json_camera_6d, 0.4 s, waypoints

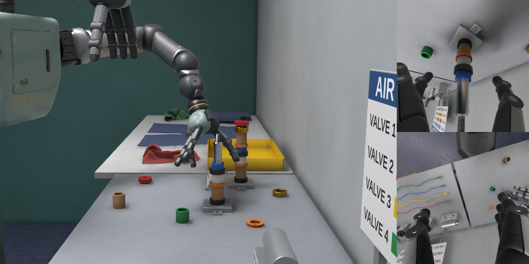R -175 -159 939, 0 98 18, 21 -17 96, 126, tips 0 -75 145, 23 74 147, 0 74 147, -23 74 147. L 44 76 1322, 27 90 -35, 88 -9 46, 118, tips 0 69 146, 23 -101 130, 0 -67 147, -23 -99 133. Base. Camera 445, 0 -98 -18
{"right": {"position": [-0.175, -0.159, 0.939], "rotation": [-0.979, -0.036, 0.202, 0.205, -0.174, 0.963], "gripper": 0.126, "thumb": [0.000, -0.075, 0.145], "index": [0.023, 0.074, 0.147], "middle": [0.000, 0.074, 0.147], "ring": [-0.023, 0.074, 0.147]}, "left": {"position": [0.044, 0.076, 1.322], "rotation": [-0.383, 0.433, 0.816, 0.884, -0.087, 0.460], "gripper": 0.118, "thumb": [0.000, 0.069, 0.146], "index": [0.023, -0.101, 0.130], "middle": [0.000, -0.067, 0.147], "ring": [-0.023, -0.099, 0.133]}, "base": [0.000, 0.000, 0.000]}

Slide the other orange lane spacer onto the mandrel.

{"right": {"position": [-0.175, -0.160, 0.941], "rotation": [-0.979, -0.035, 0.202, 0.205, -0.173, 0.963], "gripper": 0.126, "thumb": [0.000, -0.075, 0.145], "index": [0.023, 0.074, 0.147], "middle": [0.000, 0.074, 0.147], "ring": [-0.023, 0.074, 0.147]}, "left": {"position": [-0.010, 0.052, 1.333], "rotation": [-0.384, 0.436, 0.814, 0.880, -0.093, 0.465], "gripper": 0.090, "thumb": [0.000, 0.057, 0.145], "index": [0.023, -0.103, 0.129], "middle": [0.000, -0.049, 0.147], "ring": [-0.023, -0.102, 0.130]}, "base": [0.000, 0.000, 0.000]}
